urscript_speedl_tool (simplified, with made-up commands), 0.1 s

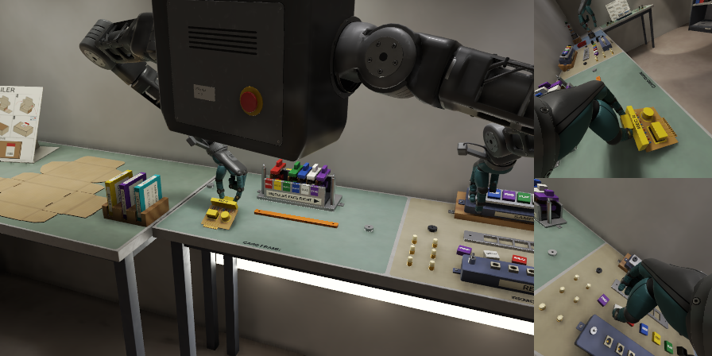R 495 477 1017, 0 100 0, 28 0 96, 36, tips 15 21 124, 24 72 125, 6 73 125, -10 40 66. L -108 586 1275, -9 97 -20, -92 -1 38, 15, tips 15 -25 124, 15 -65 125, 6 -44 68, -10 -40 60. Base. Camera 650, 0 38 93, 100 0 0

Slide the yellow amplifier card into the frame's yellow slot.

right: speedl(in_tool([0.000, 0.000, 0.000, 0.00, 0.00, 0.00]), a=5)
right: rq_move(159)
right: set_thumb([0.000, 0.000, 0.000])
right: set_index([0.000, 0.000, 0.000])
right: set_middle([0.000, 0.000, 0.000])
right: set_ring([0.000, 0.000, 0.000])
left: speedl(in_tool([0.008, -0.030, -0.122, -0.04, -0.44, -0.19]), a=5)
left: rq_move(255)
left: set_thumb([0.000, 0.000, 0.000])
left: set_index([0.000, 0.000, 0.000])
left: set_middle([0.000, 0.000, -0.015])
left: set_ring([0.000, -0.007, -0.015])
set_base([0.000, 0.000, 0.00])
